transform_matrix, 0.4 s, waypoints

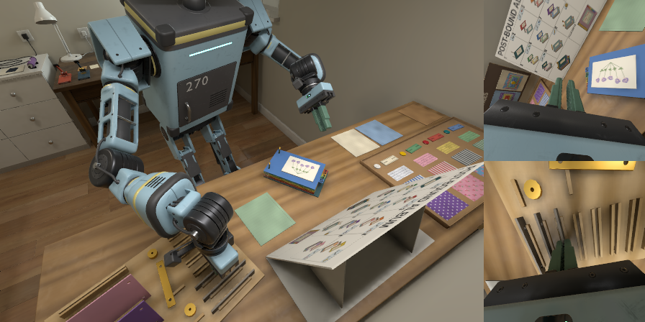R 584 -359 34, 0 -5 -100, -100 -1 0, 3. L 531 126 183, 76 -36 -54, -62 -13 -78, 10. Base. Camera 803 -449 600, -55 47 -69, 67 74 -3
right matrix: 0.008 -1.000 0.001 0.584 -0.999 -0.008 -0.050 -0.359 0.050 -0.001 -0.999 0.034; gripper: 0.003
left matrix: -0.211 -0.617 0.758 0.531 -0.921 -0.133 -0.365 0.126 0.326 -0.775 -0.541 0.183; gripper: 0.010
base: 0.000 0.000 0.000

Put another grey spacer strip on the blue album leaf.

right matrix: 0.015 -0.991 0.130 0.575 -0.998 -0.022 -0.055 -0.331 0.057 -0.129 -0.990 0.067; gripper: 0.000
left matrix: -0.211 -0.618 0.758 0.531 -0.921 -0.133 -0.365 0.127 0.326 -0.775 -0.541 0.183
